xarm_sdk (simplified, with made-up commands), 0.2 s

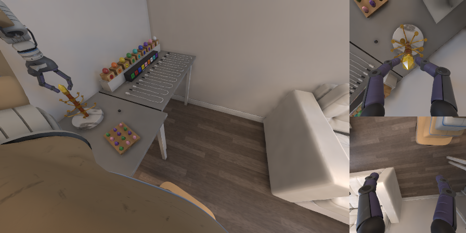R 340 -375 302, 0 0 -100, 0 100 0, 126, tips 0 -74 146, 0 74 147. L 194 753 237, 0 0 -100, -82 57 0, 32, tips 0 25 146, 0 -24 146. Base. Head 32 50. Camera 87 43 586, 54 34 -77, 53 -85 0
right.set_servo_cartesian([339.6, -374.6, 302.3, -180.0, -0.1, 180.0])
right.set_gripper_position(850)
right.move_thumb(0.0, -74.4, 146.1)
right.move_index(0.0, 73.6, 146.7)
left.set_servo_cartesian([193.7, 752.6, 236.7, -179.8, 0.0, -124.5])
left.set_gripper_position(217)
left.move_thumb(0.0, 24.8, 145.8)
left.move_index(0.0, -24.0, 146.5)
base.move(0.0, 0.0, 0.0)
head.move(32.0, 50.0)

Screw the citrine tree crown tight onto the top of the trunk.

right.set_servo_cartesian([339.7, -374.7, 302.2, -180.1, -0.1, 180.0])
left.set_servo_cartesian([194.3, 752.6, 235.9, -179.8, -0.1, -122.1])
left.set_gripper_position(218)
left.move_thumb(0.0, 24.8, 145.7)
left.move_index(0.0, -23.3, 146.3)
head.move(31.9, 50.0)
